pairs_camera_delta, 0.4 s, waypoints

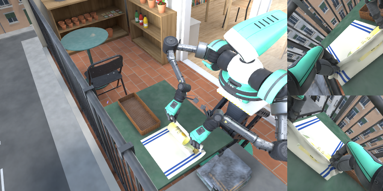R 186 155 1283, 9 73 67, -75 50 -44, 0, tips 14 38 125, 24 45 124, 7 48 126, -10 43 56, -22 42 50. L 285 264 1156, 9 73 68, 93 -30 20, 0, tips 14 -37 126, 21 -48 125, 5 -46 125, -12 -47 122, -27 -48 109. Base. Camera 1093, -8 -73 -68

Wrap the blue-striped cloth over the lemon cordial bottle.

R: position x=+2 y=-2 z=+0 rotation rx=-0.1 ry=-0.1 rz=+0.1 grip=+1 thumb thumb_x=+7 thumb_y=+41 thumb_z=-22 index index_x=-7 index_y=-14 index_z=-8 middle middle_x=-3 middle_y=-19 middle_z=-12 ring ring_x=+0 ring_y=+0 ring_z=+0 little little_x=+1 little_y=-1 little_z=+1 | L: position x=+2 y=-2 z=+0 rotation rx=-0.1 ry=-0.1 rz=+0.1 thumb thumb_x=+6 thumb_y=-43 thumb_z=-23 index index_x=-2 index_y=+21 index_z=-11 middle middle_x=+0 middle_y=+10 middle_z=-6 ring ring_x=+0 ring_y=+0 ring_z=+0 little little_x=+0 little_y=-1 little_z=+0
